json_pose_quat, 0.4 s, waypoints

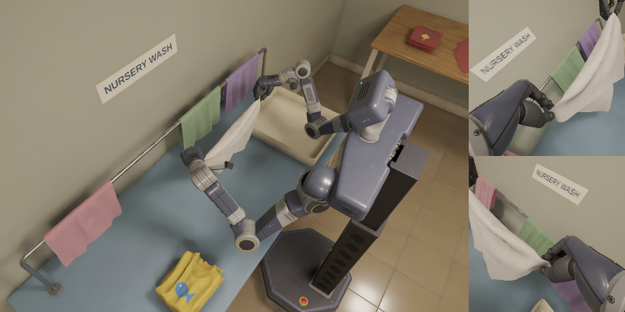R 542 -164 1162, 22 31 -93, 84 42 34, 0, tips 16 38 125, 25 50 126, 4 46 125, -10 43 56, -22 42 51. L 539 282 1163, 31 -21 -93, -76 53 -37, 0, tips 15 -35 125, 24 -49 125, 8 -49 126, -10 -43 56, -22 -42 51. Base. Camera -19 852 2218, 34 -51 -79, -81 -58 3
{"right": {"position": [0.542, -0.164, 1.162], "rotation": [0.014, 0.503, 0.843, 0.192], "gripper": 0.000, "thumb": [0.016, 0.038, 0.125], "index": [0.025, 0.050, 0.126], "middle": [0.004, 0.046, 0.125], "ring": [-0.010, 0.043, 0.056], "little": [-0.022, 0.042, 0.051]}, "left": {"position": [0.539, 0.282, 1.163], "rotation": [0.089, -0.456, 0.869, -0.168], "gripper": 0.000, "thumb": [0.015, -0.035, 0.125], "index": [0.024, -0.049, 0.125], "middle": [0.008, -0.049, 0.126], "ring": [-0.010, -0.043, 0.056], "little": [-0.022, -0.042, 0.051]}, "base": [0.000, 0.000, 0.000]}

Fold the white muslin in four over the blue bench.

{"right": {"position": [0.545, -0.163, 1.147], "rotation": [0.016, 0.499, 0.846, 0.186], "thumb": [0.017, 0.058, 0.117], "index": [0.021, 0.040, 0.121], "middle": [0.005, 0.038, 0.120], "little": [-0.021, 0.041, 0.051]}, "left": {"position": [0.542, 0.284, 1.145], "rotation": [0.088, -0.449, 0.872, -0.173], "thumb": [0.017, -0.058, 0.117], "index": [0.021, -0.039, 0.121], "middle": [0.005, -0.038, 0.120]}}
